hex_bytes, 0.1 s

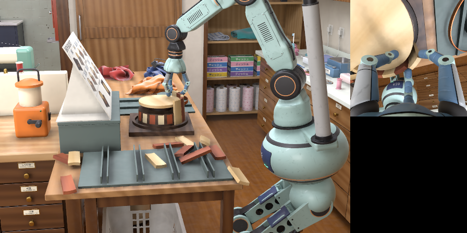R -5 499 1941, -4 100 2, 65 1 76, 50, tips 0 -33 146, 29 16 146, -29 16 146. Base. Camera 633, 0 30 95, 100 0 0

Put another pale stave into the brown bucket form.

8027FF7E08008008009BC8008008007F37F7803800800800800800800
